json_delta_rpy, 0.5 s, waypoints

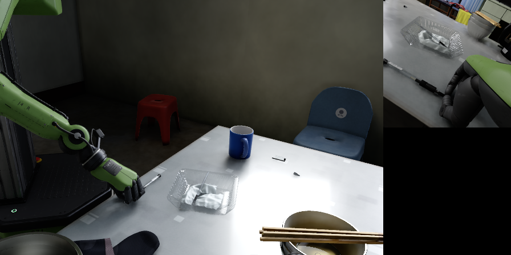R 317 -469 446, 21 11 -97, 79 -60 10, 0, tips 18 36 107, 19 52 108, 7 44 67, -10 41 60. Camera 298 -1217 973, 22 90 -39, 97 -22 3

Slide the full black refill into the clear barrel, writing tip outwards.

{"arm": {"position": {"x": 3.8, "y": 4.1, "z": 0.6}, "rotation": {"roll": 0.1, "pitch": 0.0, "yaw": 0.0}, "thumb": {"thumb_x": 0.0, "thumb_y": 2.0, "thumb_z": -1.0}, "index": {"index_x": 0.0, "index_y": -2.0, "index_z": -1.0}, "middle": {"middle_x": 0.0, "middle_y": 0.0, "middle_z": 1.0}, "ring": {"ring_x": 0.0, "ring_y": -0.1, "ring_z": -0.3}}}
